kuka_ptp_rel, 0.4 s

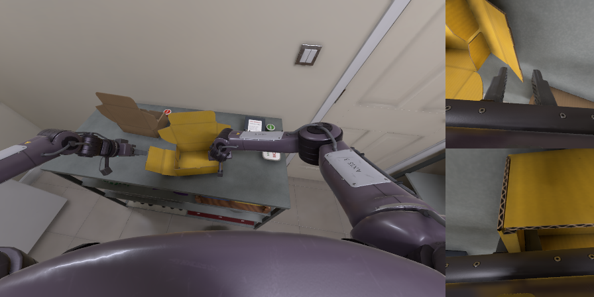R joints 70 9 -107 72 -50 -37 142, 553 7 22, 46 0 -89, -8 100 -4, 11. L joints 67 81 -90 95 -39 8 98, 512 380 125, 40 -34 -85, 18 94 -29, 35. Torso joints 858. Base. Head -1 55. Camera 127 2 708, 57 -1 -82, -1 -100 0

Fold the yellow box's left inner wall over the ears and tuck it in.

R: GRIP(9.8)
L: PTP_REL {A1 -4.71, A2 0.23, A3 -0.14, A4 -2.35, A5 8.42, A6 -1.35, A7 11.27}
